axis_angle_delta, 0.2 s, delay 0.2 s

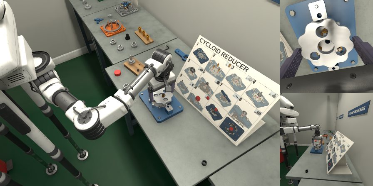R 701 -221 86, 0 0 -100, -100 -5 0, 100. Base. Camera 411 -754 846, 21 60 -77, 90 -42 -9

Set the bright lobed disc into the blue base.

position: -0.1 1.5 -1.1; rotation: 0.45 -0.08 0.89 0.8; gripper: 9.0
base: 0.0 0.0 0.0
